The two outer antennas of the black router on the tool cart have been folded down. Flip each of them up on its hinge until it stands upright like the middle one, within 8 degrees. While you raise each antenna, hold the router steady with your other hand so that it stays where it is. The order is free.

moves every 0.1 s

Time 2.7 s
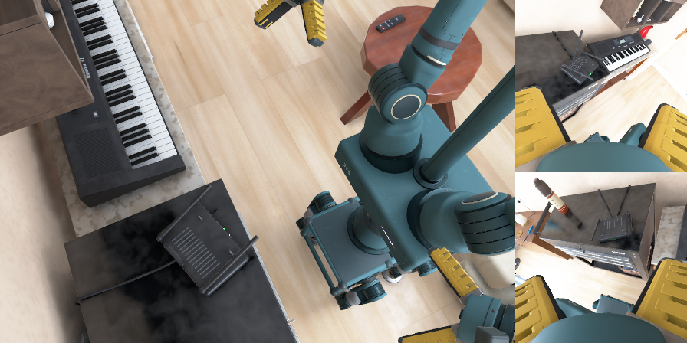C567 R515645385465559427425530560087e615625430 L559645271422545544535473590087e665624299

hold
R499502497 L498502502500499500500
R496506493501499500500 L494506505500498501500
R492514485502497501500 L486513511500496502500
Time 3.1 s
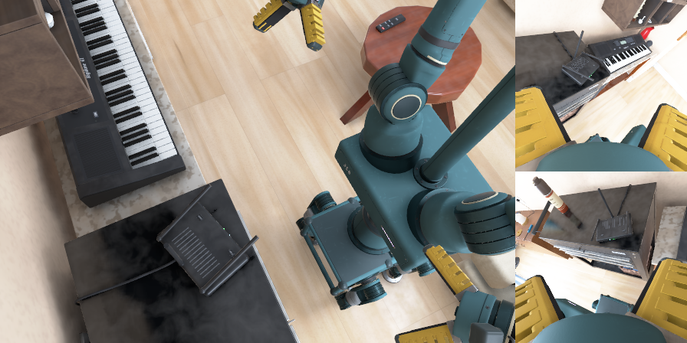C567 R514647383466559427425529559087e615625430 L557646272421545542533473591087e665625299

R487522477503495501500 L477519517499493503500
R483528469503494501500 L470525524498489503500
R480530465504494502486 L467527528498486504492
R480531464505493503500 L466529530497484503500
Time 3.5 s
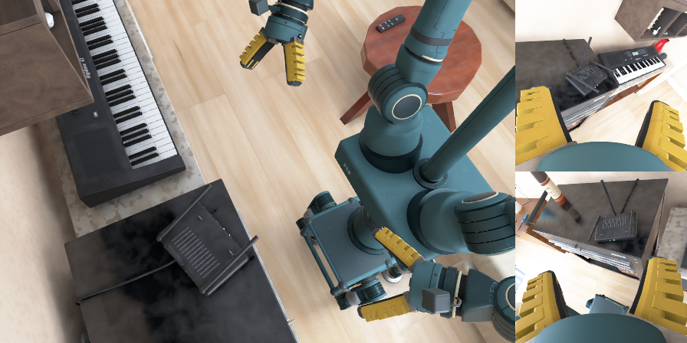C567 R508656372470562427420525555076e604622430 L546655280415542531522476595080e665624299

R481531464505493503480 L467529530496482503488
R481531464505494503500 L468529530495481502500
R481529466505495504477 L470528529495481501487
R483527468505496504500 L473527528495482499500
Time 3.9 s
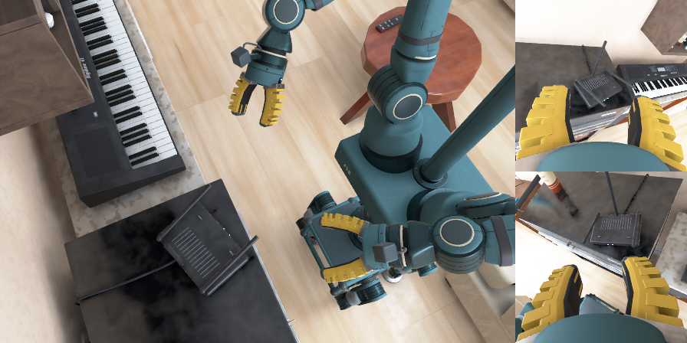C567 R500670356474566430414517548041e588619427 L531668293409541502495483598059e658622295

R484527469504497504477 L476527527495482498486
R485527471504497504500 L478528526495481498500
R485527472504497504479 L480529525496481497486
R485528472504499504500 L481530524496482495500
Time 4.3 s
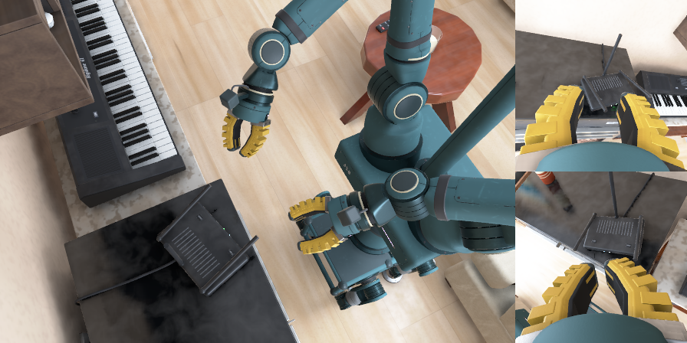C567 R494681344473569433411509545006e573618423 L523680304414544476469490594037e638618290

R486529472504500504490 L483531522497482494495
R486530473503500503500 L484533520497482493500
R486532472503501504500 L485536519498482492500
R486533474503502503500 L485536514499485492500
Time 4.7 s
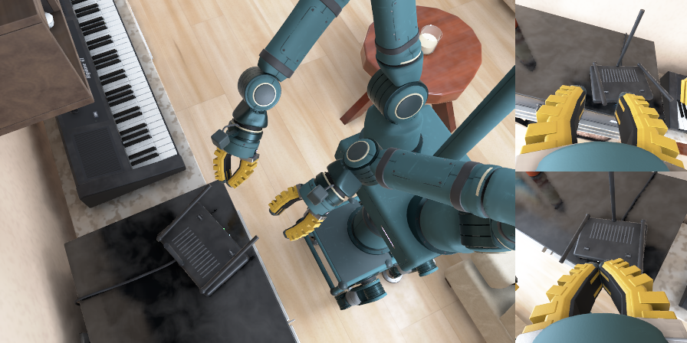C567 R488694332469571436411503546000e558620417 L516694312427552455446498584035e608619289

R489531477502503503500 L487533510500489493500
R492524482501503502500 L491526505501493495500
R495516489500503502500 L494517502
R497507494500502501500 L496509501501499499500
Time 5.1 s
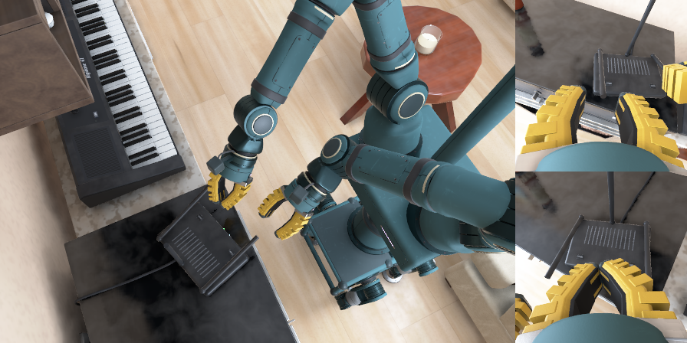C567 R485703326466571438413500549000e548623410 L512703314435556450439500579035e592623291

R499503498
R500500500 L500500500
hold
hold
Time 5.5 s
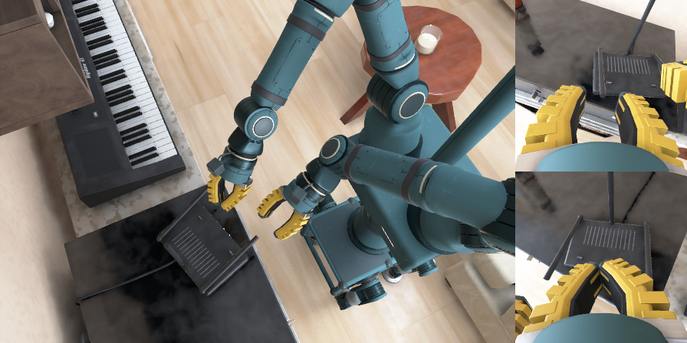C567 R485703325465571439413500549000e548623409 L512704314435557450439500579035e591624292

R498503498 L498502499
R495509494 L496505498
R491518488 L492509496
R487527483 L488514493e485509494
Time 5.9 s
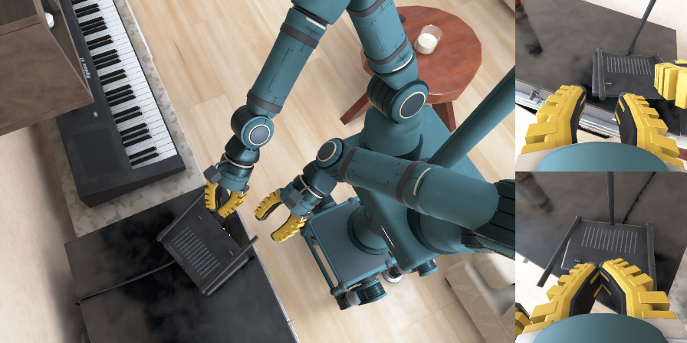C567 R482708322465571439413500549000e544625407 L510706313435557450439500579035e589625291

R485532480 L485518492
R485534480 L485519491
R487532482 L486518491
R490530485 L488516492
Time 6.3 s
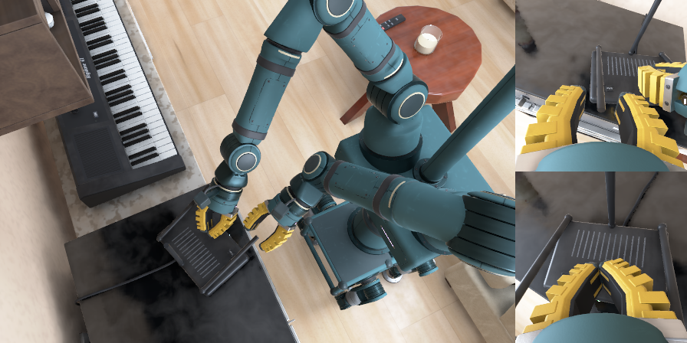C567 R477722314466571439413500549000e531632398 L504714309435557450439500579035e581629289

R492526488 L489514493
R494521491 L491512494
R497514495 L494509496
R499509497 L497505497
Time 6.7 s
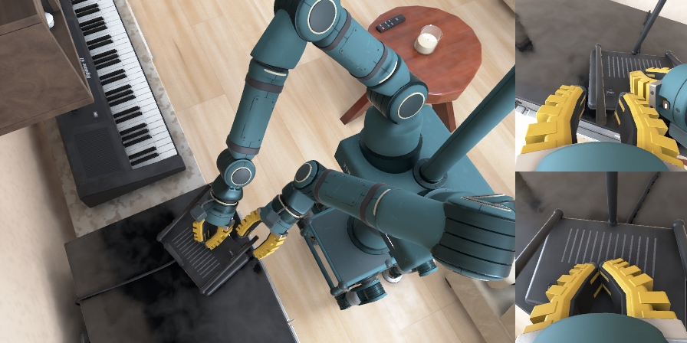C567 R475729311465571439413500549000e524638394 L501718307435557450439500579035e577632288

R499505498 L498502498
hold
hold
hold
L500501500500500500465
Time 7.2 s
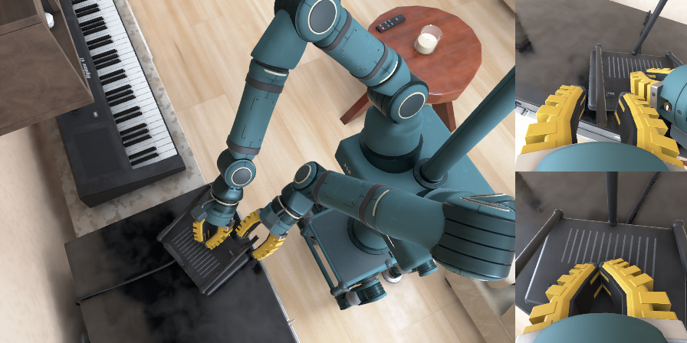C567 R475729311465571439413500549000e524638394 L500718307435557450439500579035e576633288

hold
hold
hold
hold
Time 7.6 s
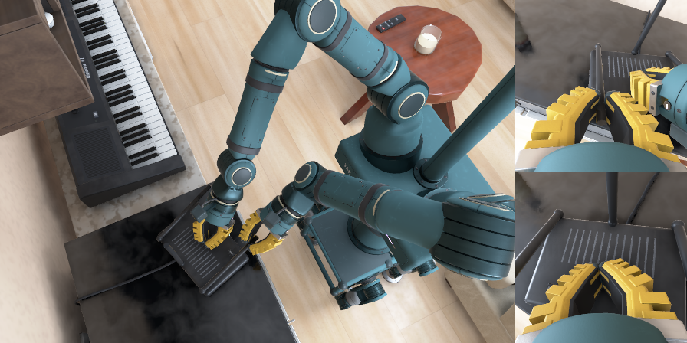C567 R475729311465571439413500549000e524638394 L501718307435557450439500579003e576633288

hold
hold
L498498498
L497494498
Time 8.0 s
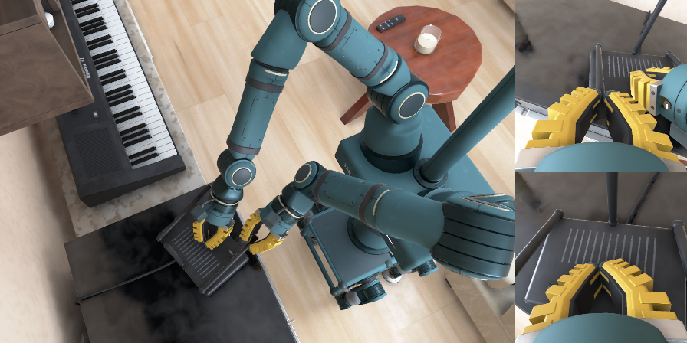C567 R475729311465571438413500549000e524638394 L500718307435557450439500579002e576633288

L494487495501500499500
L491480492501500498500
L487474489502500498500
L484473486502500498500
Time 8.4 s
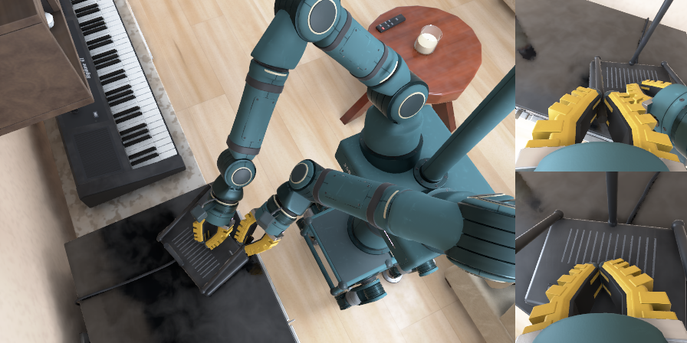C567 R475729311465571439413500549000e524638394 L498711304436559450439500579002e581630287

L481473483502500498500
L478475481502500498500
L477478480501500498500
L476482479501500498500
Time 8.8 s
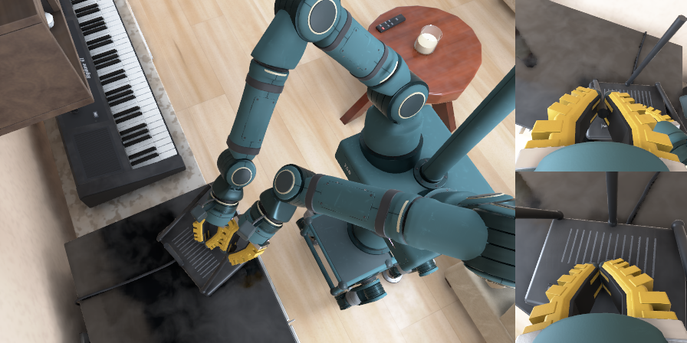C567 R475729311465571439413500549000e524638394 L490700297438562452439500579003e584629285

L474485478501500498500
L473489477501500499500
L474492478501500499500
L477496481501500499500
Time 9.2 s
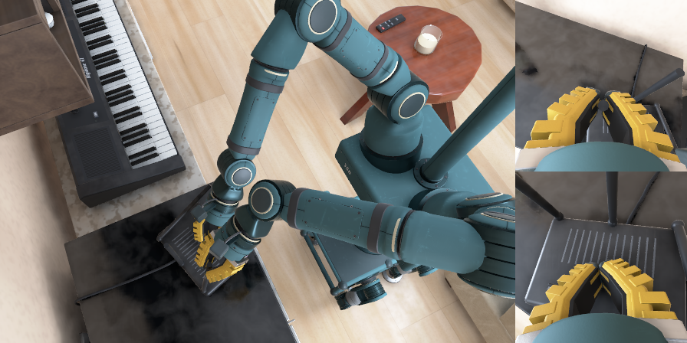C567 R475729311465571439413500549000e524638394 L480695288440565453438500579005e582632282

L482499485
L488500491500500500527
L493501495500500500500
hold
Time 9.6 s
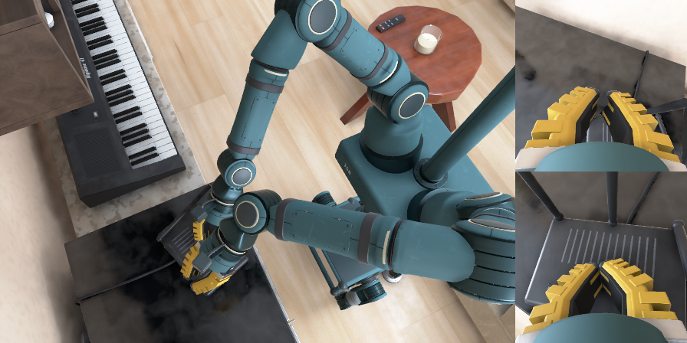C567 R475729311465571439413500549000e524638394 L475694283441566454438500579005e579634281

hold
hold
L500501499500500500500
hold
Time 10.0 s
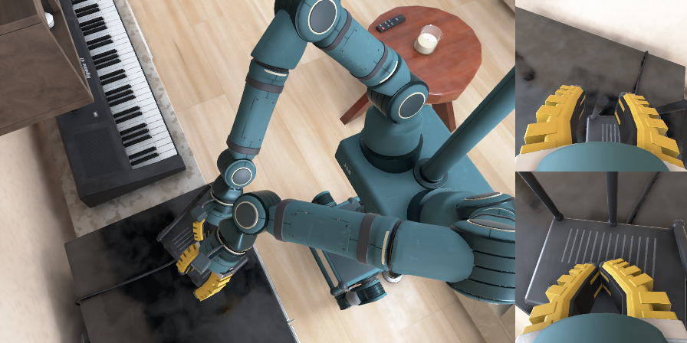C567 R475729311465571439413500549000e524638394 L475694283441566454438500579035e579634281

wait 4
L498501499
hold
hold
hold
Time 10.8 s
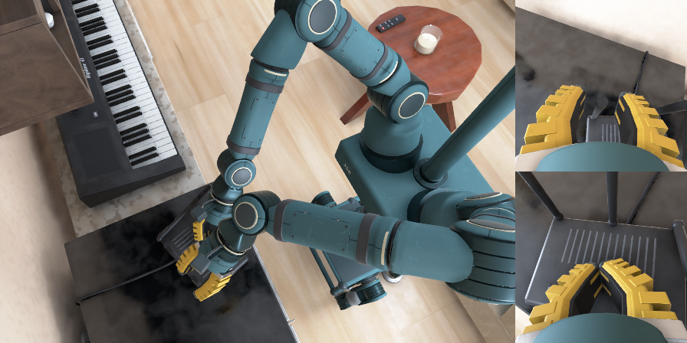C567 R475729311465571439413500549000e524638394 L475694283441566454438500579035e579634281

R500499501 L501499502
R502491505 L505497505
R505477512500501500500 L511494511
R508464520499503501516 L516492517500501500482
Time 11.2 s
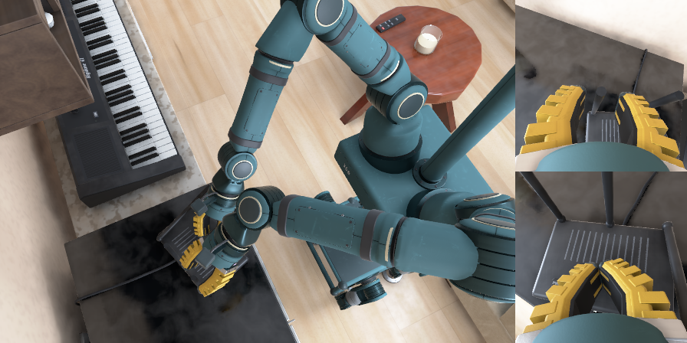C567 R476723314465571439413500550000e527635396 L477693286441566454439500579035e581633281

R509461527498505501500 L516497523500505500500
R507464533497507501533 L513506526500508499465
R505471538497508502500 L509518529501511499500
R503478540497510502500 L506528532501512499500
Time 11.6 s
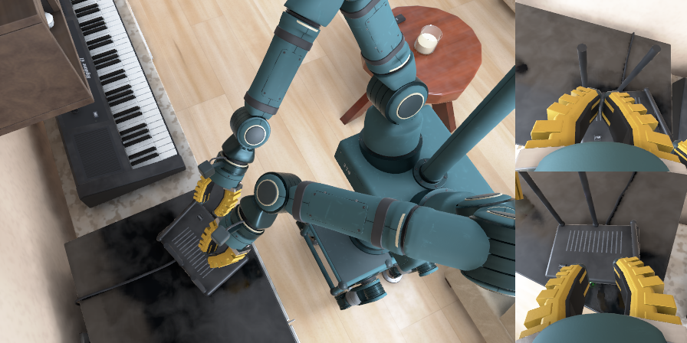C567 R478709328456567440419500559034e541626408 L482697297436567462449500586000e584630283

R501489535497510502500 L501536530500511500500
R497499528497510503500 L495542525500511500500
R493509520498509502500 L489546519500510500500
R491514512499507501500 L487546514500508500500
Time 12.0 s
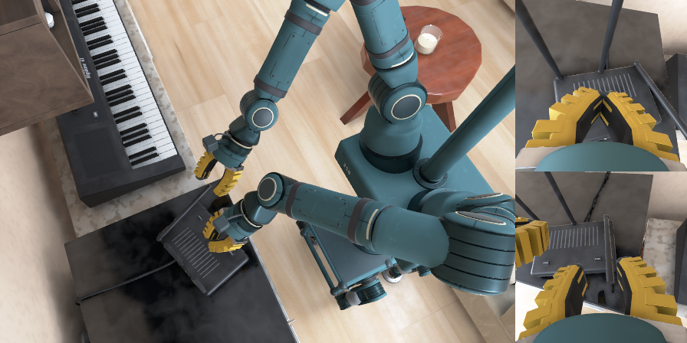C567 R477710339447564444428500569035e546625415 L480714307431567471462500592000e576635284

R491518503499504501500e485506495 L487541510
R490518498 L488535505e474523498
R491517494 L489529503
R493514494 L491523500
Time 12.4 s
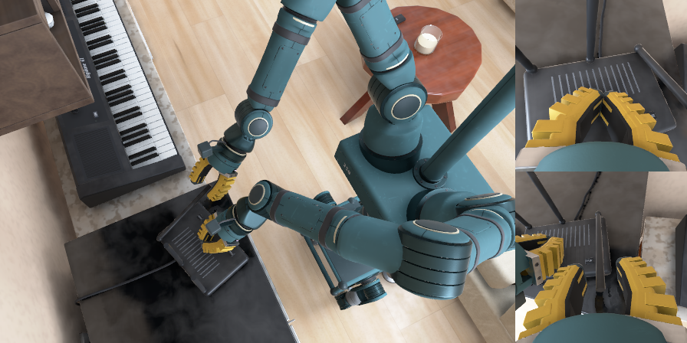C567 R473716338445563445429500571035e540628413 L475727309431567473463500593000e565644283

R496510495 L494515500
R498506496 L497508500
R498503498 L498507500
hold
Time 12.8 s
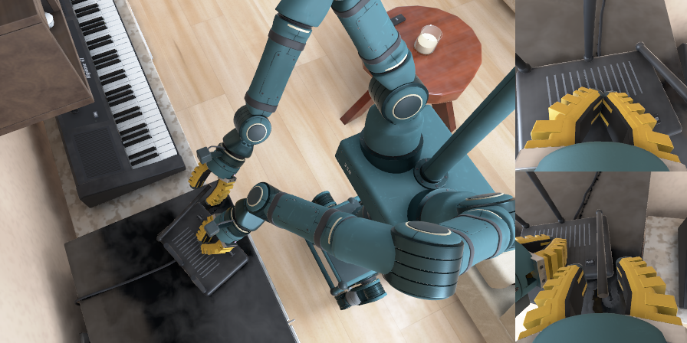C567 R473719336445563445429500571035e536630411 L474729309430566473463500593000e563646284

hold
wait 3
R498501500
R497501500
hold
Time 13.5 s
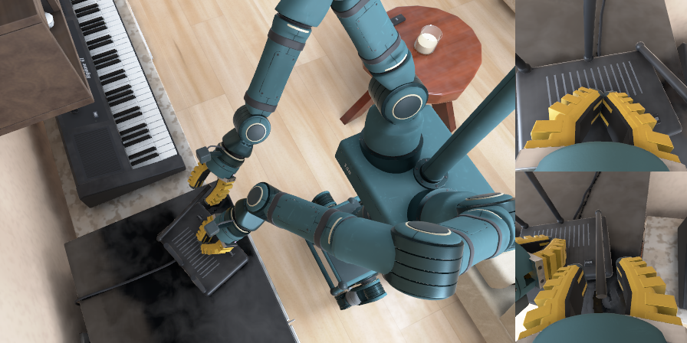C567 R472719336445563445429500571035e536630411 L474729309430566473463500593000e563646283

hold
hold
R499501500500500500465
hold
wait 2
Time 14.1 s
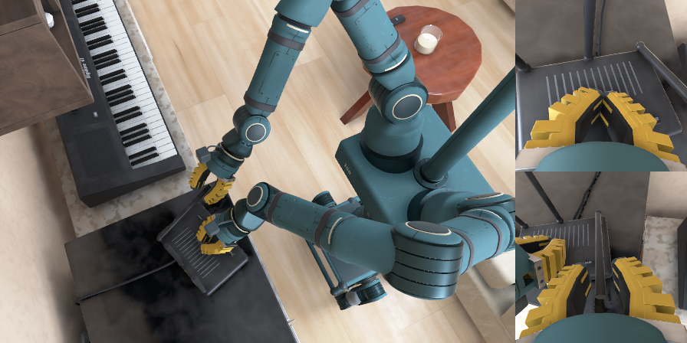C567 R472719337445563445429500571015e536630411 L474729309430566473463500593000e563646283

hold
hold
hold
hold
R497498499
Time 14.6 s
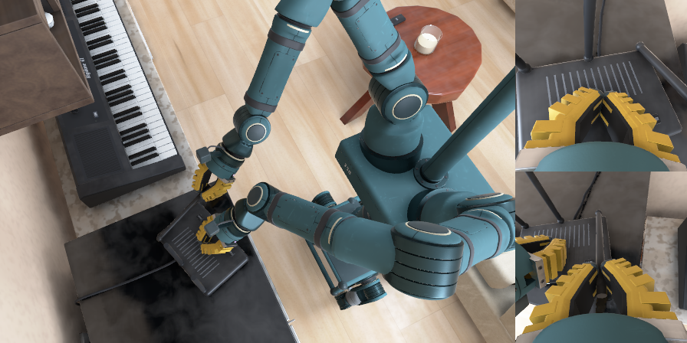C567 R472719336445563445429500571003e536630411 L474729309430566473463500593000e563646284

R496494498
R493486495
R489478491
R483471487
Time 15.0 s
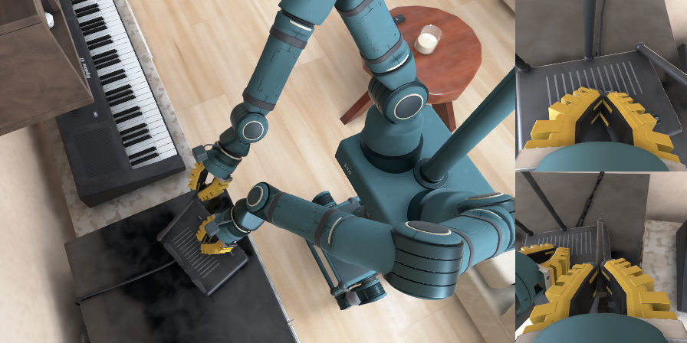C567 R470713335445563445429500571002e539628410 L474729309430566473463500593000e563646283

R479469483
R475470479
R473474477
R471478475
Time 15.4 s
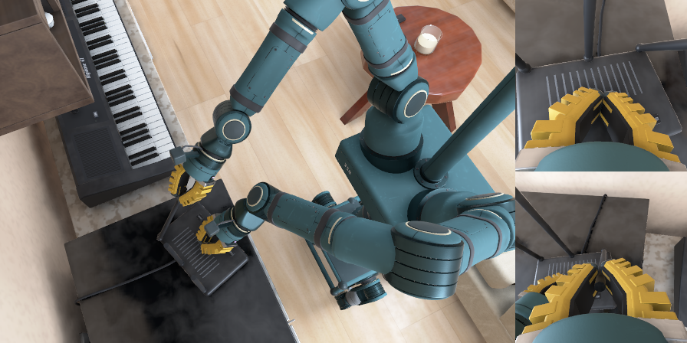C567 R463702328445563445429500571003e542625400 L474729309430566473463500593000e563646284

R469483473500500500500
R470489474
R473494477
R479498482
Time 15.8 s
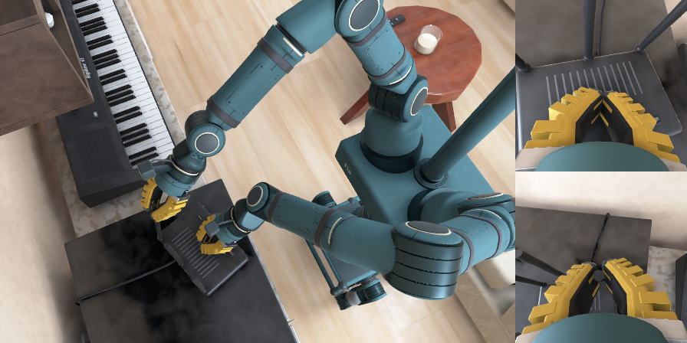C567 R451695316446564445429500571005e538627387 L474729309430566473463500593000e563646284

R485501488
R491502493499500501527
hold
hold
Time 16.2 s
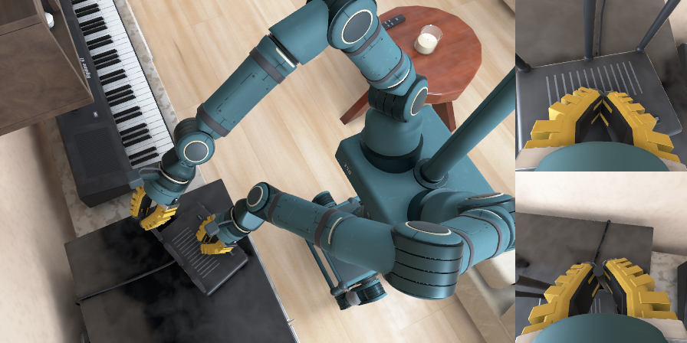C567 R447695313445563445429500571006e536629384 L474729309430566473463500593000e563646283

hold
R498502500500500500500
R499501500
hold
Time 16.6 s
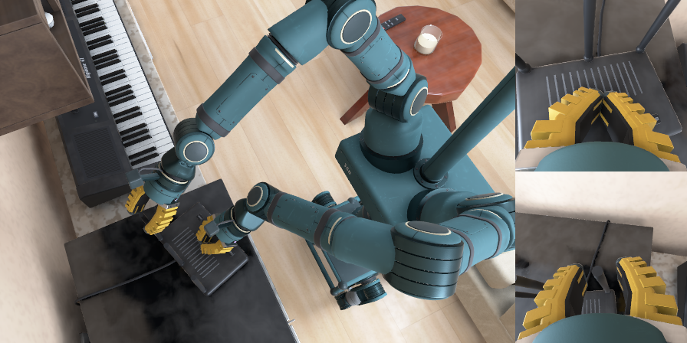C567 R447695313445563445429500571035e536629384 L474729309430566473463500593000e563646283

hold
hold
R501498503 L500501501
R505495508 L503493502
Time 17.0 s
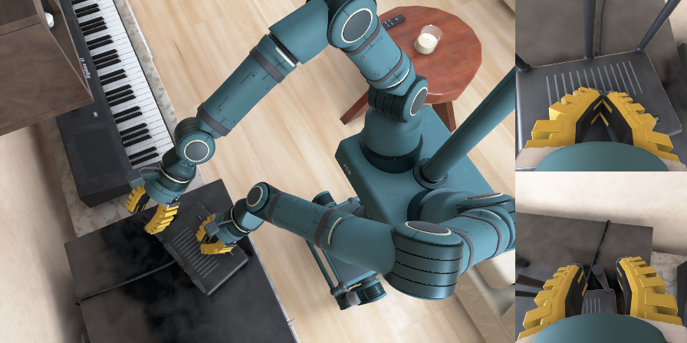C567 R447694314445563445429500571035e537629384 L474729309431567473463500593000e563646284

R511489516 L510478505
R516483523500500500533 L517463508500500500521
R516479530 L522455509
R512480533500500500540 L523458510500500500540
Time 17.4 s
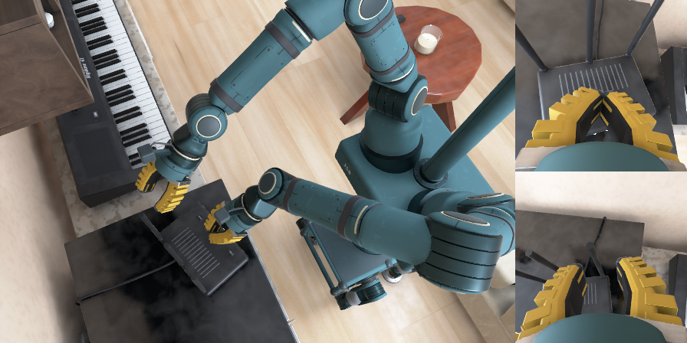C567 R453687324445563445429500571035e543624392 L481715312430566473464500593004e571638285

R508481535500500500540 L523459511500500500540
R506481536500500500540 L524459512500500500540
R505481536500500500524 L525462513500500500540
R502483534 L524467511500500500532
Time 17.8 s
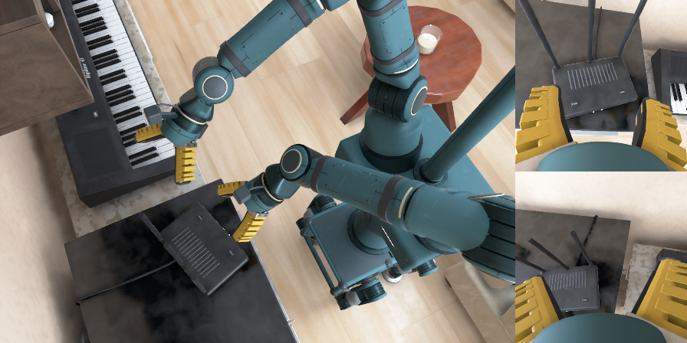C567 R455679338445562445429500571087e550621404 L491699317430566473464499593082e585628287

R500488525 L517476509
R499493516 L511485505500500499500
R499497507 L505494502
L501498500
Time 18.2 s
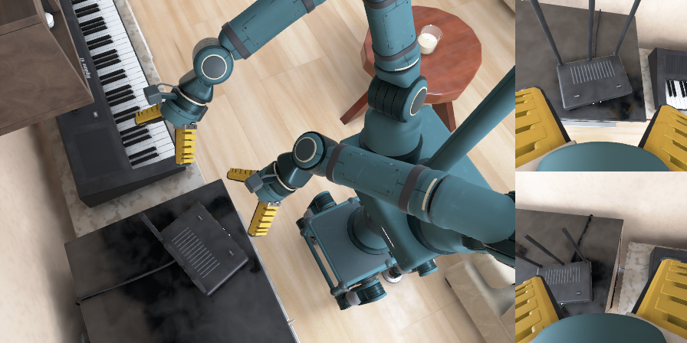C567 R455677344445563445429500571087e553620409 L495693319430567473464500593087e591625288

hold
hold
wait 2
R501500500 L501500500
R501499500 L501499500
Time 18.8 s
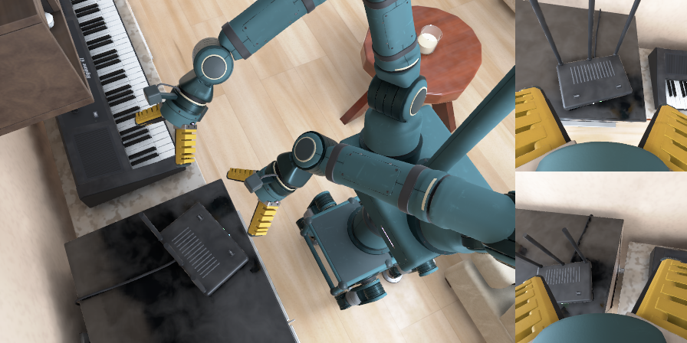C567 R455677344445563445429500571087e553620409 L495693319430567473464500593087e591625288

R501499500
hold
hold
hold
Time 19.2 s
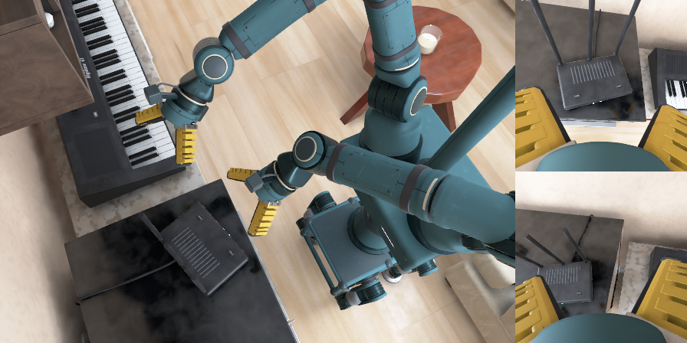C567 R455676344445563445429500571087e554620409 L495693319430567473464500593087e592625288

hold
hold
hold
hold
